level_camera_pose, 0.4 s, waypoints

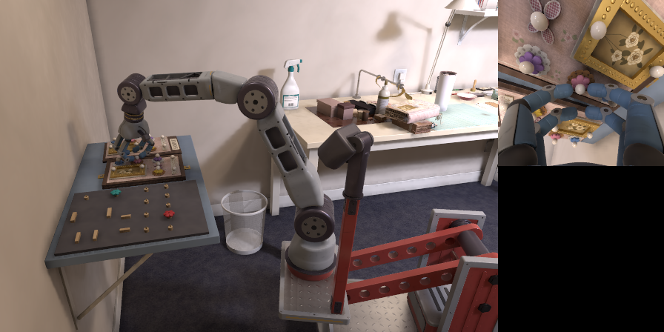R -390 531 1147, -18 97 17, -72 -1 -69, 18, tips 19 -18 131, 18 17 131, -18 13 129, -18 -13 129. Base. Camera 1382, 0 44 90, 100 0 0
R403633537482597517428499431018t500500500i500500500m500500500r500500500 B500500500

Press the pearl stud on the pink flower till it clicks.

R403629537482597517428499431017t500501500m500502501r500497501
